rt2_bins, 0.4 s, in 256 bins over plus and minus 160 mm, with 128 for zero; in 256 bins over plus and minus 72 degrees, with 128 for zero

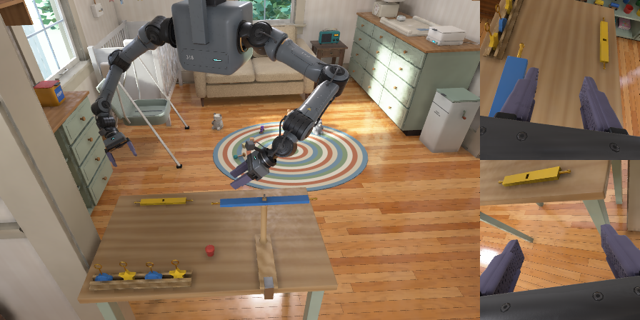R 379 -324 104, 41 69 -60, 68 -67 -30, 94. L 519 313 265, 32 -72 -61, -91 -41 0, 52. Base. Camera 1269 653 937, -75 -32 -58, -37 93 -3

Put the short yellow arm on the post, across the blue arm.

0 128 128 128 128 128 128 0 119 57 96 129 128 128 115 128 128 128
